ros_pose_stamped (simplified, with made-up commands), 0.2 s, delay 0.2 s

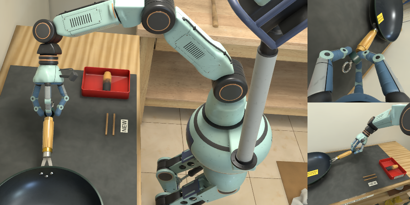R 553 194 141, -11 66 -75, 79 51 33, 23, tips 0 -28 146, 3 2 143, -23 13 146. Base. Camera 312 1032 1102, -7 -70 -72, -99 -4 13
pose: {position: {x: 0.5528, y: 0.1936, z: 0.1410}, orientation: {x: -0.400, y: -0.844, z: -0.294, w: 0.202}}
gripper: {position: 0.0229}
thumb: {thumb_x: 0.0000, thumb_y: -0.0280, thumb_z: 0.1462}
index: {index_x: 0.0033, index_y: 0.0019, index_z: 0.1435}
middle: {middle_x: -0.0229, middle_y: 0.0133, middle_z: 0.1461}
base: {forward: 0.0000, left: 0.0000, turn_left: 0.000}

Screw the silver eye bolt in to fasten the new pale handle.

pose: {position: {x: 0.5527, y: 0.1935, z: 0.1410}, orientation: {x: -0.400, y: -0.844, z: -0.294, w: 0.202}}
gripper: {position: 0.0503}
thumb: {thumb_x: 0.0000, thumb_y: -0.0329, thumb_z: 0.1463}
index: {index_x: 0.0293, index_y: 0.0169, index_z: 0.1462}
middle: {middle_x: -0.0284, middle_y: 0.0164, middle_z: 0.1463}
base: {forward: 0.0000, left: -0.0001, turn_left: 0.000}
